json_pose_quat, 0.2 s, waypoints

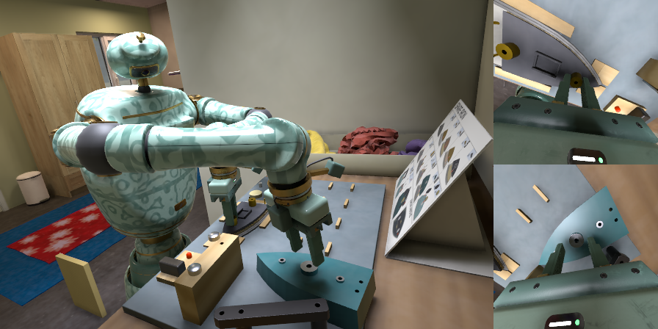R 680 -240 905, 8 15 -99, 87 -50 0, 44. L 436 -106 863, 0 0 -100, 21 -98 0, 21. Base. Camera 824 -659 1226, -48 82 -31, 88 46 -13
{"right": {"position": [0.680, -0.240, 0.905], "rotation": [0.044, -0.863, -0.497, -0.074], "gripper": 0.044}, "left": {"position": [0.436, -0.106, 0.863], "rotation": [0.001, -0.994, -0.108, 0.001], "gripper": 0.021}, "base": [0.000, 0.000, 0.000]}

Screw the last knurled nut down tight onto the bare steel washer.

{"right": {"position": [0.681, -0.240, 0.905]}, "left": {"position": [0.439, -0.105, 0.861], "rotation": [0.001, -0.990, 0.144, 0.001], "gripper": 0.013}, "base": [0.000, 0.000, -0.001]}
